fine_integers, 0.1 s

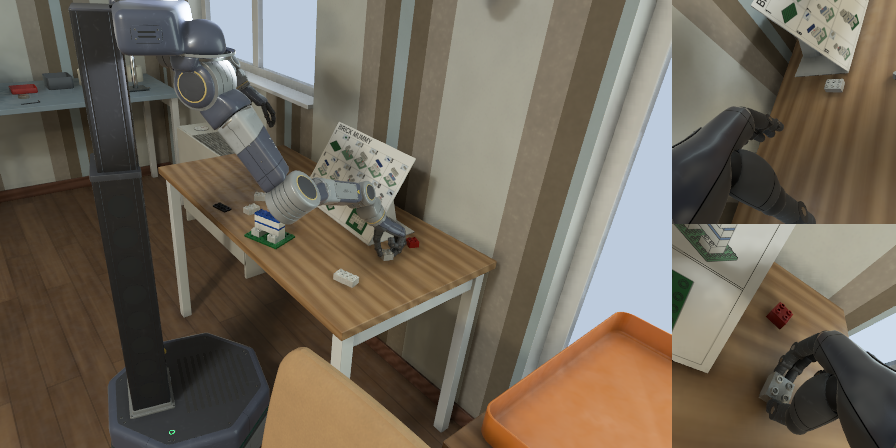R 584 -189 21, 0 0 -100, 100 0 0, 26, tips 15 27 124, 24 68 125, 6 67 125, -9 40 62, -21 39 56. L 400 583 202, 0 0 -100, -83 56 0, 96, tips 15 12 123, 21 -106 124, 4 -106 125, -13 -107 122, -28 -104 102. Base. Camera -90 -1272 765, 37 80 -46, 92 -39 6
58431,-18924,2127,22197,22157,26,2606,1548,2665,12414,2353,6811,12535,581,6732,12515,-948,4021,6211,-2079,3937,5611,39978,58313,20220,14649,-27773,29,9600,1504,1200,12308,2111,-10567,12423,401,-10621,12530,-1255,-10690,12154,-2815,-10437,10222,0,0,0

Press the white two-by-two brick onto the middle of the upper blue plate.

58425,-18913,2132,22195,22157,27,1140,1727,4864,11753,2256,5570,12248,541,5399,12048,-949,4018,5948,-2060,3982,5475,39979,58299,20227,14649,-27773,30,9600,1501,1199,12308,2112,-10567,12423,401,-10621,12530,-1257,-10690,12154,-2817,-10437,10222,0,1,1
